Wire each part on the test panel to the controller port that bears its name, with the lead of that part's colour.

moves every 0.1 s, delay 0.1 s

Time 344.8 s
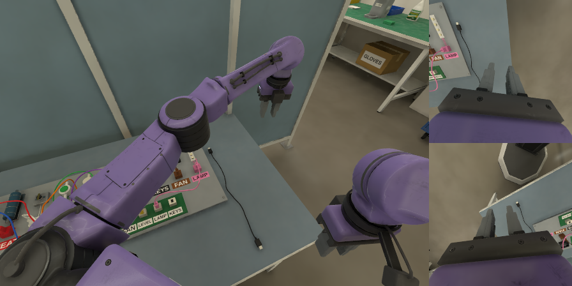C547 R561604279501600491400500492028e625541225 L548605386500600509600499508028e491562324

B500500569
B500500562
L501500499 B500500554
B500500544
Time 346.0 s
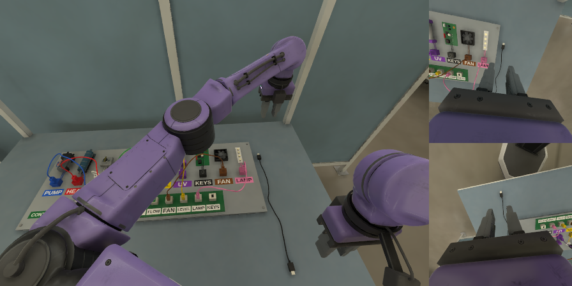C547 R561604279501600492400500492028e624541229 L549605386499600508600500507028e490562323

hold
hold
hold
R500509501495500500508 L501508501503500500508
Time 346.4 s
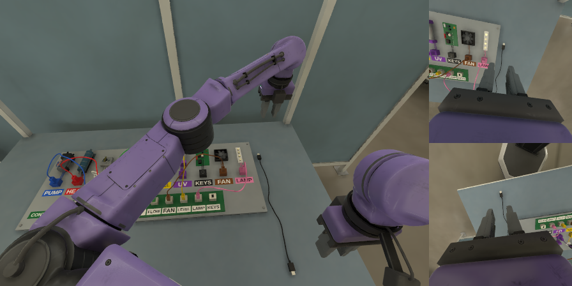C547 R561604279501600492400500492028e624541229 L549605386499600509600500507028e490562323

R500518502489500499500 L502516503505500500500
R500528504483500499500 L502526505508500501500
R500532505481500498500e488509537 L503531507509500501500
R501535505480500499500e487514539 L504534506510500501500
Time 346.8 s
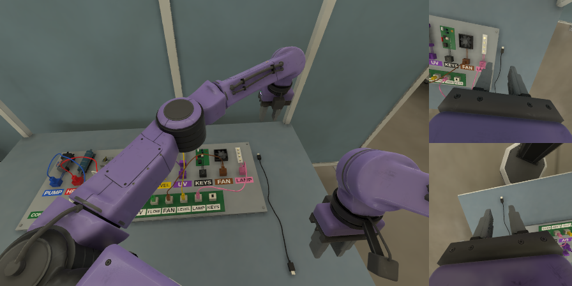C547 R561611279502597477400500492036e623542235 L550611387498599516600501507036e486563325

R501535504480500499500e484516540 L505534505510500500500
R501536504479500499500e482518540 L505535504510500500500
R500538504479500498500e481522539 L503535505510499500500
R500540504480500498500e479527538 L503536504510500500500
